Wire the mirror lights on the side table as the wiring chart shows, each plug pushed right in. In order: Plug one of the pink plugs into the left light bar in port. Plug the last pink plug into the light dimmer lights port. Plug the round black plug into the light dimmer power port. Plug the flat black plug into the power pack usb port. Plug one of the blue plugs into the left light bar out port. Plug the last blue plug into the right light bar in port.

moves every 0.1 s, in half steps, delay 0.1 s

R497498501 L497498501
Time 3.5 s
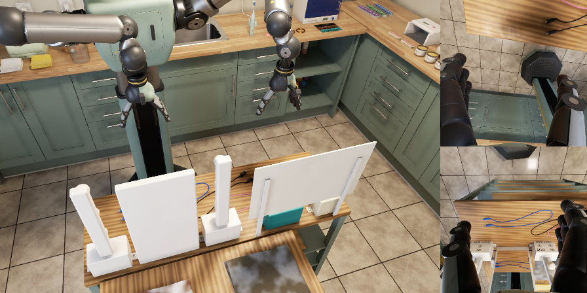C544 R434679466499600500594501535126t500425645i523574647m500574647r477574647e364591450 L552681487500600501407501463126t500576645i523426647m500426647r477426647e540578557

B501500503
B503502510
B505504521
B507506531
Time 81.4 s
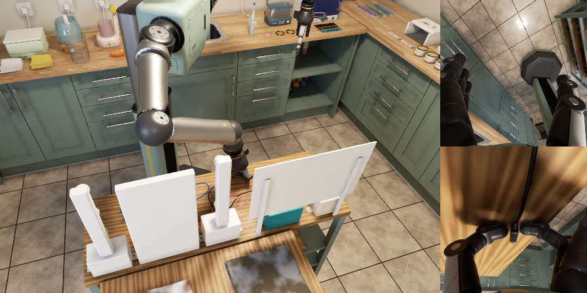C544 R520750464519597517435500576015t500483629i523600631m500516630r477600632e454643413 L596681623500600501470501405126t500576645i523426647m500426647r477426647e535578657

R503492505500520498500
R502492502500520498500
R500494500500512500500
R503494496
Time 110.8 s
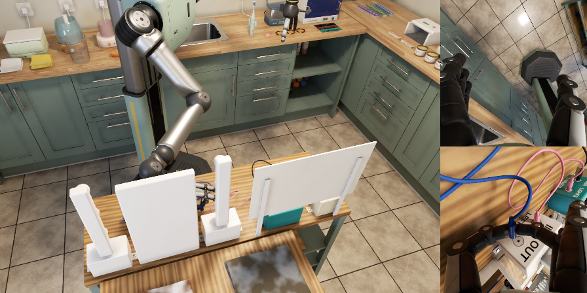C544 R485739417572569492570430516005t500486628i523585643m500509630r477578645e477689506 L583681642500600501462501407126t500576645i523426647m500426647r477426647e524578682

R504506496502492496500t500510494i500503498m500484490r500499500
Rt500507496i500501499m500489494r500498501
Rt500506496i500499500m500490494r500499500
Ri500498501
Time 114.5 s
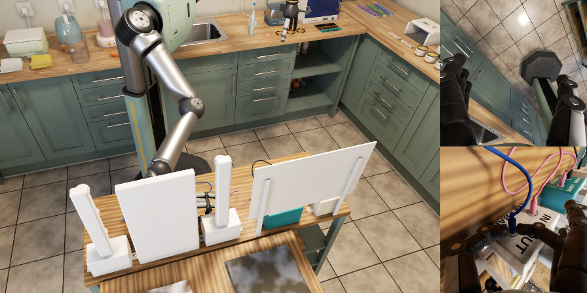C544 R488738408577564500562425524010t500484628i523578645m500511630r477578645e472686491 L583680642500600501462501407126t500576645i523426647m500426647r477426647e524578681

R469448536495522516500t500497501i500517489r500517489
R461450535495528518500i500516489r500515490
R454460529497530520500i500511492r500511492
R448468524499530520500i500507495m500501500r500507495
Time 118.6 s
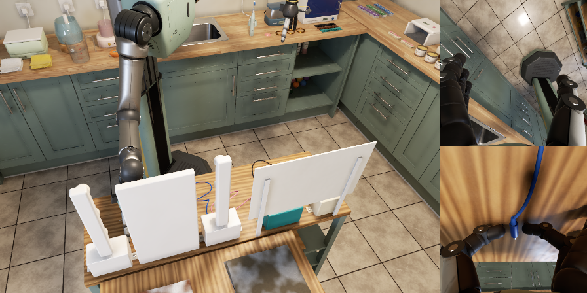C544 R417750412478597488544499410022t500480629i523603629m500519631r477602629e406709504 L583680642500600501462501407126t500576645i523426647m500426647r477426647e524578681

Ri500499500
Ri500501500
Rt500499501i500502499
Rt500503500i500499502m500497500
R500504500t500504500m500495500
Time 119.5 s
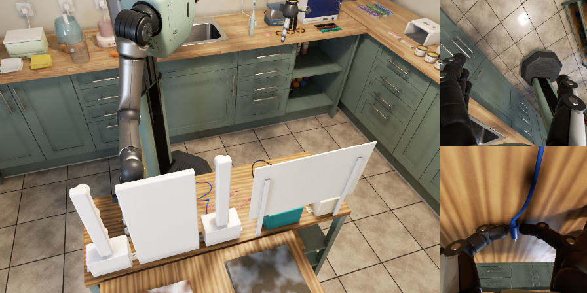C544 R417750412478597488544499410014t500483628i523604628m500514630r477602629e406710505 L583681642500600501462501407126t500576645i523426647m500426647r477426647e525578681

Rt500503500m500495500
Rt500503500m500495500
Rt500501499m500495498r500499501
R498504502t500507496i500496504m500487492r500496504
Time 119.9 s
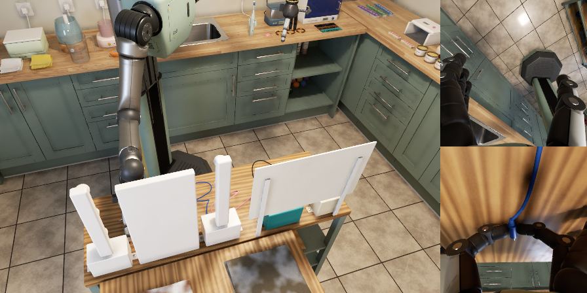C544 R417750412478597488544499410008t500485629i523604628m500511631r477602629e406710504 L583681642500600501462501407126t500576645i523426647m500426647r477426647e525578681

R498498502t500512492i500494506m500479485r500494505
R498490502t500514491i500493506m500478483r500494505
R496480500498496500500t500515491i500492507m500478484r500494505
R494476500496490498500t500514492m500479486r500494505
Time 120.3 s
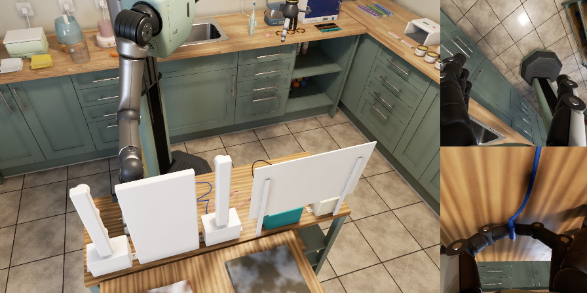C544 R417748412478597488544499410005t500486628i523599632m500509630r477597634e406710505 L583680642500600501462501407126t500576645i523426647m500426647r477426647e525578681

R494474498494484494500t500510495i500494505m500484491r500493505
R494472496491478491500t500506497i500493505m500489494r500493505
R490472493489472489500i500493505
R488474493489470489500r500496503
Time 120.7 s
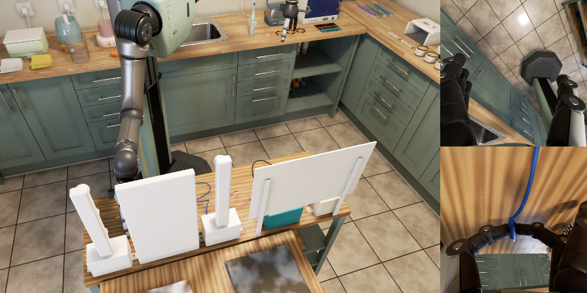C544 R416743411485597480556491418005t500486628i523592638m500509630r477590639e409711508 L583680642500600501462501407126t500576645i523426647m500426647r477426647e524578681

R489476491487470487500t500507496i500496502r500498501
R487478489487468487500
R487482489487468487500i500498501r500501499
R487484487489468485500t500508495i500496502m500486491
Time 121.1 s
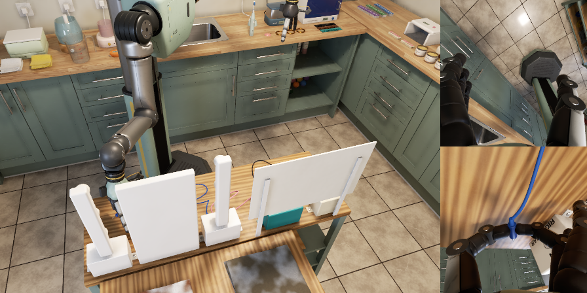C544 R414738408501595469572478435005t500486628i523587641m500509630r477584643e422713511 L583680642500600501462501407126t500576645i523426647m500426647r477426647e524578681

R487488487491468485500i500495503m500487492
R485490485489468485500
R485492485489468485500t500510494i500496502m500484490
R487494485491468485500t500511493i500498501m500482488
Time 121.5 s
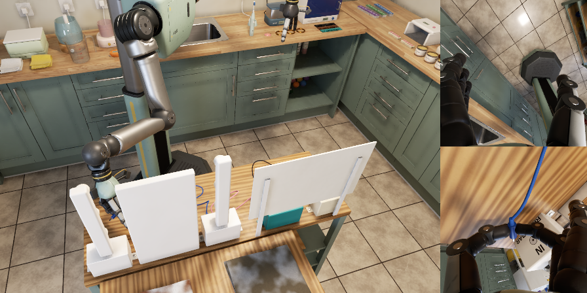C544 R412735405521591464582464456005t500486628i523582644m500509630r477584643e442707502 L583681642500600501462501407126t500576645i523426647m500426647r477426647e524578681

R487496483493468483500t500513492i500499500m500480486
R487498481493468481500t500514491i500499500m500478484
R489500481495468482500t500515490m500477482
R489502481495468482500i500498501m500477483
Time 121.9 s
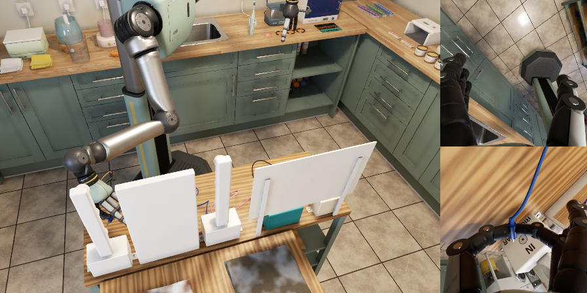C544 R410735402539585465585452477005t500487628i523580644m500509630r477584643e448697486 L583681642500600501462501407126t500576645i523426647m500426647r477426647e524578681

R489504481497470482500i500498501
R491506481497470480500
R493510481499468480500
R493512479501468482500t500513492i500499500m500479485
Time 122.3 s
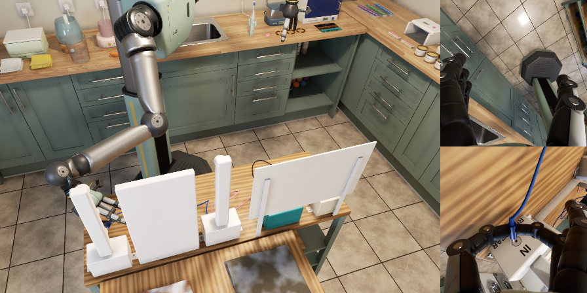C544 R409736397561576476578438501004t500487628i523578645m500509630r477584643e440689473 L583680642500600501462501407126t500576645i523426647m500426647r477426647e524578681

R495512482503470484500t500514491m500477483
R497510484503474484500
R497510486503478486500
R499508490503480488500
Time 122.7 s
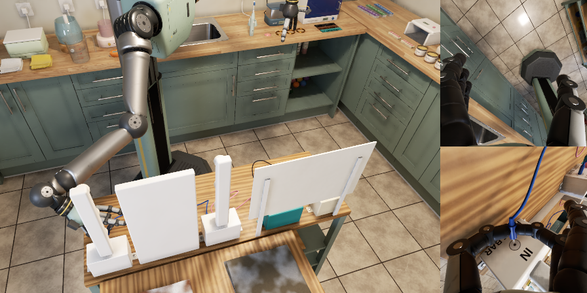C544 R409739394572568491569429514004t500487628i523577645m500509630r477584643e423684466 L583680642500600501462501407126t500576645i523426647m500426647r477426647e524578681

R500504496503488492500
R498500498
R500498500500500500500t500511493i500499501m500481487r500504498
R500498502t500508495i500497501m500486491r500503498
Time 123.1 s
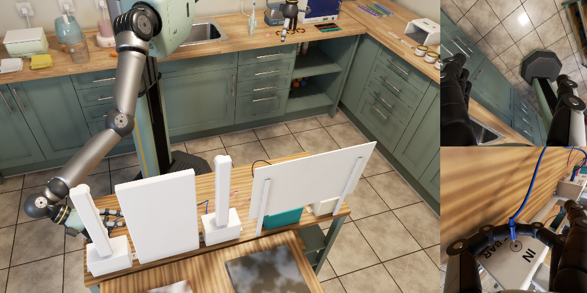C544 R408740392577564499563425519004t500487628i523577645m500509630r477584643e412681464 L582680642500600501462501407126t500576645i523426647m500426647r477426647e524578681

Rt500506497i500498501m500489494
Ri500499500r500502499
R500496502500498504500i500501499r500499500
R500494502499494510500
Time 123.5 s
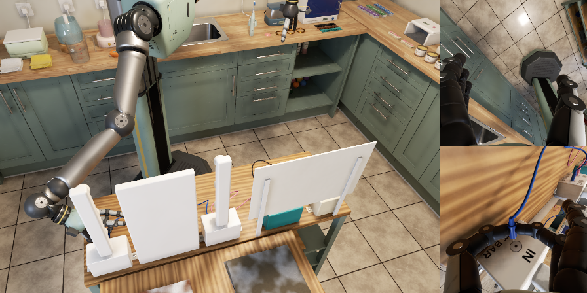C544 R409740392577564499563425519005t500486629i523575646m500509631r477588641e412681464 L583680642500600501462501407126t500576645i523426647m500426647r477426647e525578681

R502494502499492514500
R502494502499492514500t500507496i500502500m500489493r500497502
R500496502499494510500r500496502
hold
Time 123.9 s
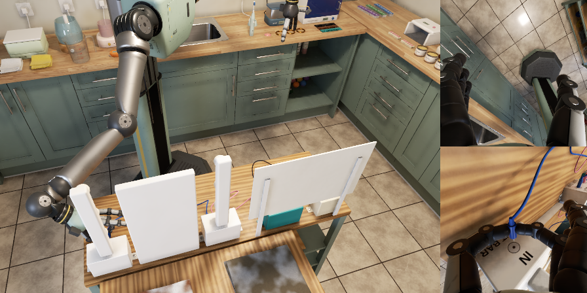C544 R409740392570571503569431523005t500486629i523577645m500509631r477585642e414682464 L583680642500600501462501407126t500576645i523426647m500426647r477426647e525578681

Rr500499500
Rr500498501
hold
hold
hold
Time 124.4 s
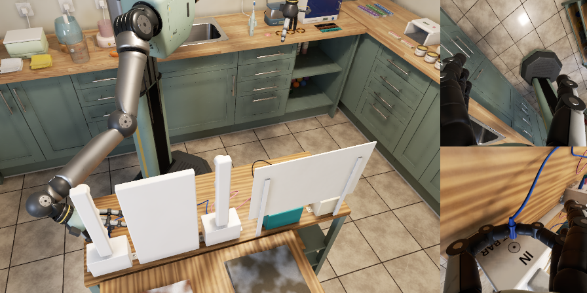C544 R409740392569572504569432523005t500486629i523578645m500509631r477580644e414682464 L583680642500600501462501407126t500576645i523426647m500426647r477426647e524578681

R500496504
hold
R500496504
hold
hold
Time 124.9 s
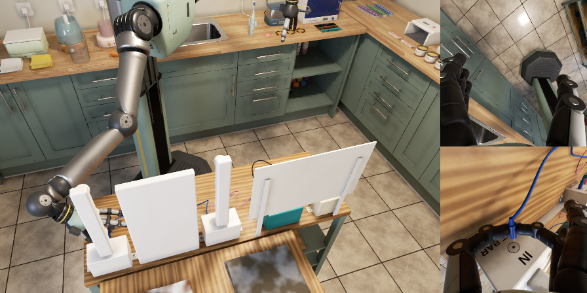C544 R409740392569572504570432523005t500486629i523578645m500509631r477580645e415682464 L583680642500600501462501407126t500576645i523426647m500426647r477426647e524578681

R498498498496502498500
R499498492494506498500
R501498488496506498500
R505498488
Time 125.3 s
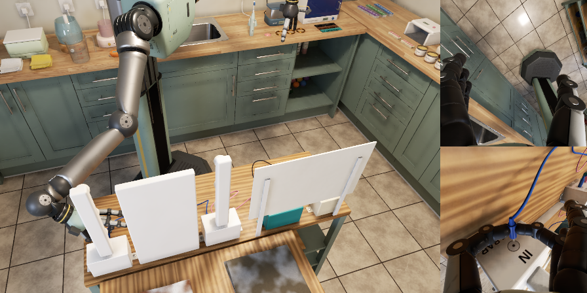C544 R409739391570571501569432524005t500486629i523578645m500509631r477580645e415682464 L583680642500600501462501407126t500576645i523426647m500426647r477426647e524578681

R505500488
R505500488
R505500490
R505498490
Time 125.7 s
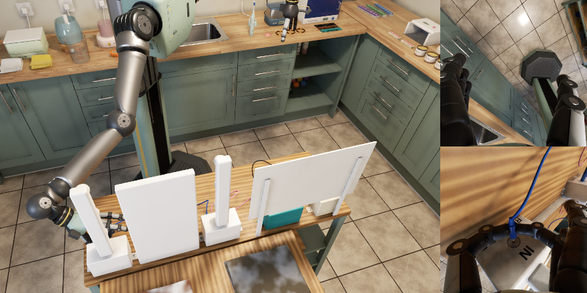C544 R410740388570571500569432523005t500486629i523578645m500509631r477580645e413681463 L583680642500600501462501407126t500576645i523426647m500426647r477426647e524578681

R503496492
R500496494
R500496494t500508495m500486492
R501496492t500510494m500484490
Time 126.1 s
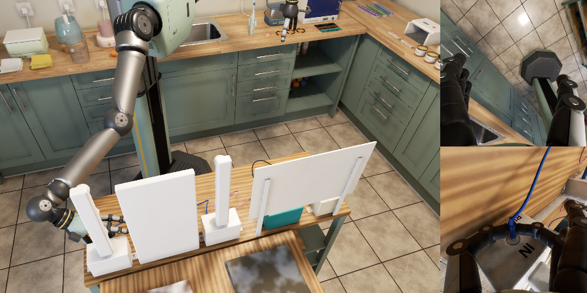C544 R411740386570571500569431523005t500486629i523578645m500509631r477580645e411679462 L583680642500600501462501407126t500576645i523426647m500426647r477426647e524578681

R501496490t500512493m500482488
R501496490t500513491m500480485
R503496488t500514490m500478483
R503496484t500515490m500477483
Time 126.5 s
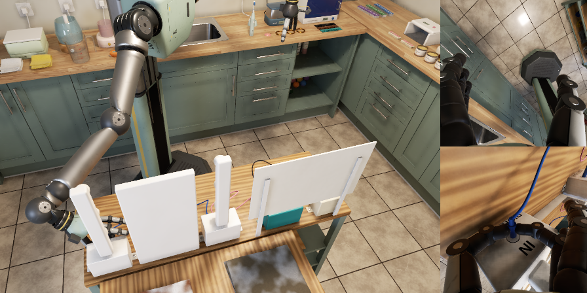C544 R411740385570571500569431523005t500486629i523578645m500509631r477580645e410678462 L583680642500600501462501407126t500576645i523426647m500426647r477426647e525578681

R503496480
R503496482
R501494484
hold
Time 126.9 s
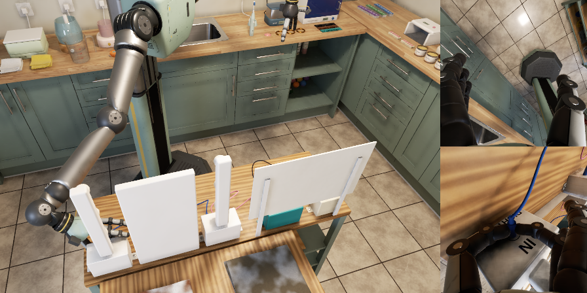C544 R412740383571571500569431523005t500486629i523578645m500509630r477580645e407676461 L583680642500600501462501407126t500576645i523426647m500426647r477426647e525578681

hold
R498494496t500512492m500482487
R496494502t500504498m500493497
R495494508t500499500m500500501
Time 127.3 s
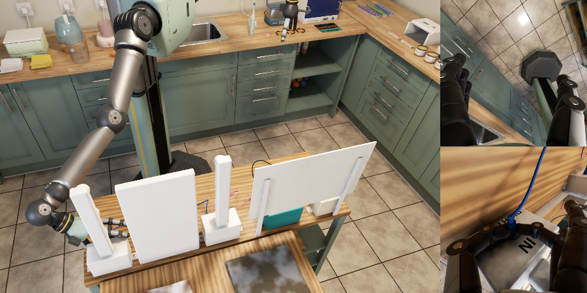C544 R412740383570571500569431523005t500486629i523578645m500509631r477580645e408677461 L583680642500600501462501407126t500576645i523426647m500426647r477426647e525578681

R493494510m500501500
R489490511
R483482513498500502500t500499500m500501499
R483476517493502510500t500497500i500503499m500504500r500503499
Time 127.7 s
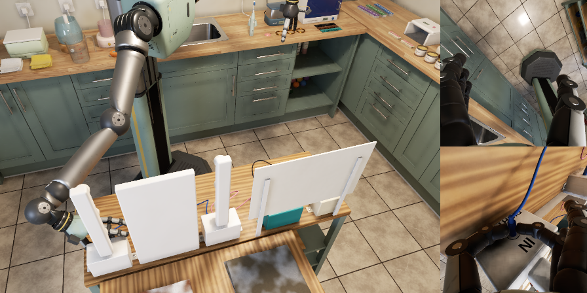C544 R411739384570571500569432523007t500485629i523578645m500510632r477580645e410678461 L583680642500600501462501407126t500576645i523426647m500426647r477426647e524578681

R486472523489502519500t500494500i500514492m500508500r500512493
R492470534484504525500t500491500i500514492m500511500r500513492
R491468541482504529500t500491500i500514492m500510500r500511493
R491470549482504531500t500494500i500513491r500511492
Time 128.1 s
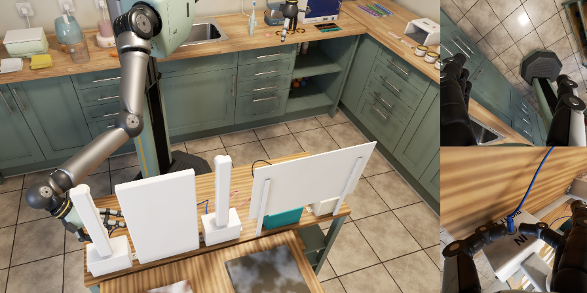C544 R407734388561579492578443526018t500481629i523587640m500516631r477588640e423683465 L583680642500600501462501407126t500576645i523426647m500426647r477426647e525578681

R490474551482504531500t500497500i500511492r500510492
R492476554480504531500t500499500
R492478556480502531500r500505496
R492482552480502531500i500503497
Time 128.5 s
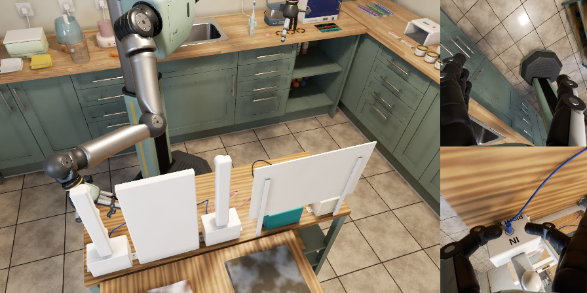C544 R405728399539589477590468530030t500475629i523600632m500523631r477600632e440691475 L583680642500600501462501407126t500576645i523426647m500426647r477426647e524578681

R493484546480502531500
R495486540482500527500
R496490530487500521500i500503497r500501499
R495496516491500511500
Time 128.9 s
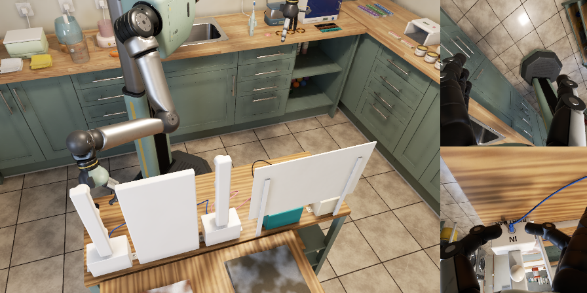C544 R404725408518591464595494532030t500475629i523600631m500523631r477602630e448698489 L583681642500600501462501407126t500576645i523426647m500426647r477426647e524578681

hold
R498500500i500504496
hold
hold
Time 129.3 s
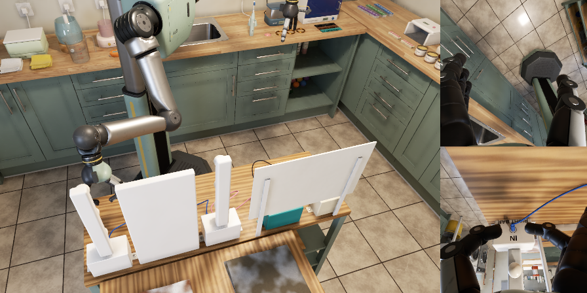C544 R404724410514591460595500532030t500475629i523600631m500523631r477602630e449700493 L583680642500600501462501407126t500576645i523426647m500426647r477426647e524578681

hold
hold
hold
hold
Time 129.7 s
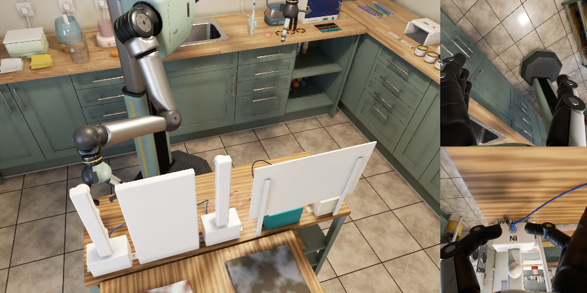C544 R404724410514591460595500532030t500475629i523600631m500523631r477602630e449700493 L583681642500600501462501407126t500576645i523426647m500426647r477426647e524578681

hold
hold
hold
hold
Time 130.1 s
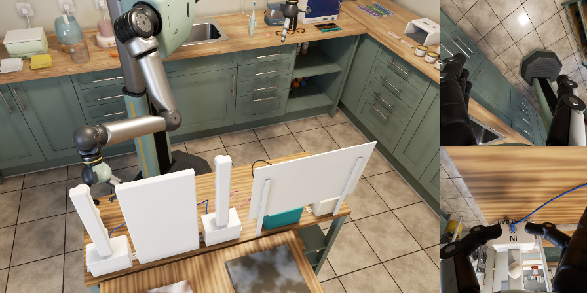C544 R404724410514591460595500532030t500475629i523600631m500523631r477602630e449700493 L583680642500600501462501407126t500576645i523426647m500426647r477426647e524578681

done
